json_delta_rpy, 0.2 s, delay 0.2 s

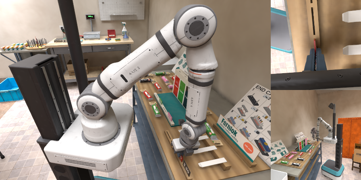R 420 61 856, -7 19 -98, 94 35 0, 2. Base. Camera 289 -429 1491, -15 85 -51, 98 18 -1

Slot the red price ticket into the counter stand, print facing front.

{"arm": {"position": {"x": 0.4, "y": 1.4, "z": 25.7}, "grip": 0.00}}
